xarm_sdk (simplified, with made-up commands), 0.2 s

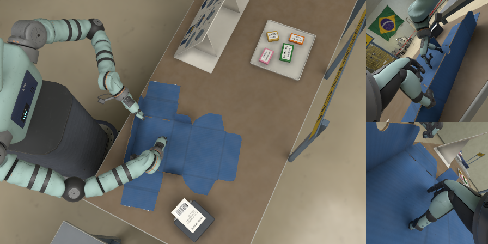R 575 -17 792, 1 1 -100, 21 98 1, 59, tips 14 -10 102, 14 86 105, 5 37 62. L 459 88 855, 19 -11 -98, -85 48 -22, 28, tips 7 -12 90, 13 -68 91, 5 -37 63. Base. Camera 838 -368 2422, -11 28 -95, 98 19 -6
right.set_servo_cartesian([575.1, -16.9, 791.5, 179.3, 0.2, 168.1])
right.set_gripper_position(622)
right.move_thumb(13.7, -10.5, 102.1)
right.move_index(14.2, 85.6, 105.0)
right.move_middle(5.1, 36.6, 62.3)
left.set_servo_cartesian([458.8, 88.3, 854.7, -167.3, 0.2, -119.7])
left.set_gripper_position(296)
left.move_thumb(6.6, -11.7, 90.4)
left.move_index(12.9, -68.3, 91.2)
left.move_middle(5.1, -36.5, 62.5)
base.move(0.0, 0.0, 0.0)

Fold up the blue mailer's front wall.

right.set_servo_cartesian([574.0, -18.1, 780.4, 180.0, 0.1, 168.1])
right.set_gripper_position(464)
right.move_thumb(15.2, -5.6, 102.7)
right.move_index(14.3, 73.5, 107.0)
right.move_middle(5.1, 36.6, 62.4)
left.set_servo_cartesian([440.2, 121.9, 869.0, -168.2, -0.1, -120.7])
left.set_gripper_position(304)
left.move_thumb(11.6, -10.7, 90.4)
left.move_index(12.7, -68.4, 90.9)
left.move_middle(5.1, -36.6, 62.8)
base.move(-0.1, 0.0, 0.0)
